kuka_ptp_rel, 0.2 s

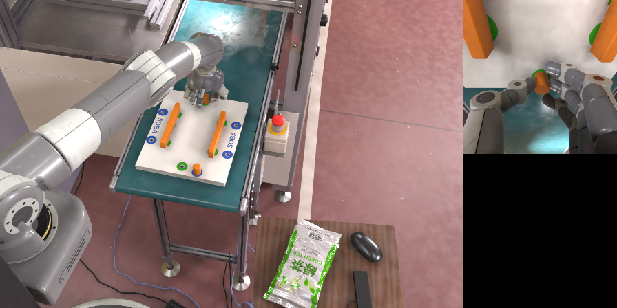R joints 19 90 28 41 -40 48 -110, 836 -77 50, 23 11 -97, -11 99 8, 19, tips 0 -19 174, 30 15 176, 0 23 178, -30 15 176. Torso joints 920. Base. Camera -275 -526 1326, 57 19 -80, 32 -95 1

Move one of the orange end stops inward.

PTP_REL {A1 0.01, A2 -0.08, A3 -0.01, A4 0.09, A5 0.00, A6 -0.01, A7 0.04}
GRIP(4.2)
SET_thumb({thumb_x 0.0, thumb_y -2.3, thumb_z 0.9})
SET_middle({middle_x 0.0, middle_y 4.3, middle_z 1.0})
